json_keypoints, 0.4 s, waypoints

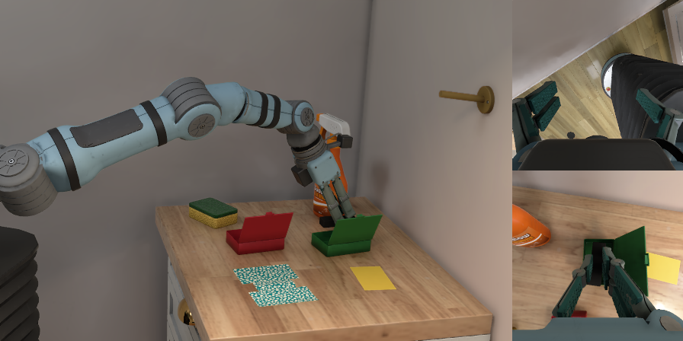R 479 -653 79, 32 -38 -87, -77 -63 0, 15. L 253 289 90, 0 0 -100, 0 -100 0, 120. Camera -1101 -888 674, 92 24 -31, 26 -96 4
{"right": {"points": [441.4, -607.1, 183.3, 493.0, -641.8, 79.1, 465.7, -664.2, 79.0]}, "left": {"points": [252.7, 289.0, 210.1, 252.7, 219.0, 90.1, 252.6, 359.0, 90.0]}}

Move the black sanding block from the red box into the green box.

{"right": {"points": [441.7, -607.8, 171.9, 493.6, -643.5, 68.2, 466.5, -665.7, 68.3]}, "left": {"points": [252.4, 289.9, 209.8, 252.3, 219.9, 89.8, 252.2, 359.9, 89.8]}}
